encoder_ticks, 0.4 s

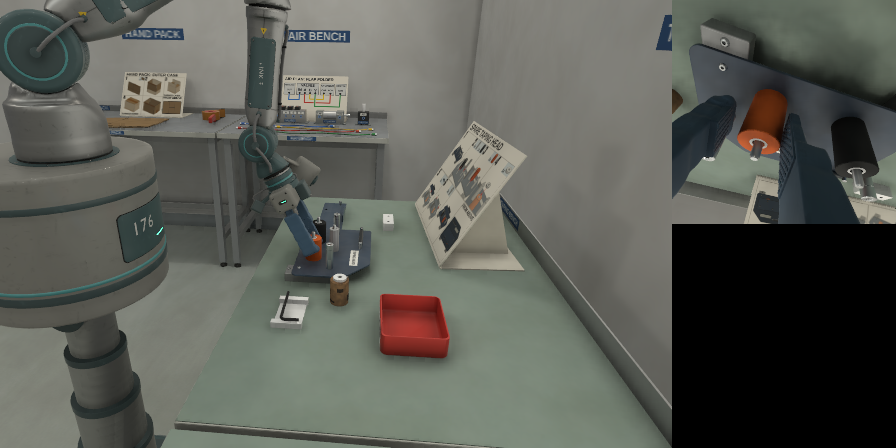R joints -29 54 132 21 -33 4, 452 179 907, 46 3 -89, -7 100 -1, 46. Torso joints 376. Base. Camera 615 -717 1324, -12 92 -38, 99 13 1
1716,2667,3550,2288,1667,2098,46,376,0,0,2048

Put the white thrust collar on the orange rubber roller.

1746,2546,3567,2337,1814,1989,38,376,0,0,2048
